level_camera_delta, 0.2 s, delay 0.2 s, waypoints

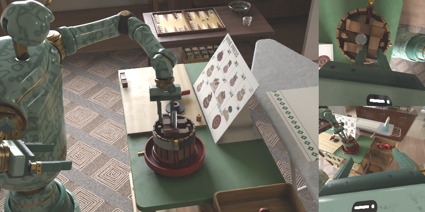R -263 721 779, 82 38 43, 54 -26 -80, 110. L -1 994 1267, 2 95 -31, -100 0 -6, 31. Base. Camera 1172, -2 60 80, 100 3 0

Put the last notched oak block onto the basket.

R500500500 L500460500500498500500
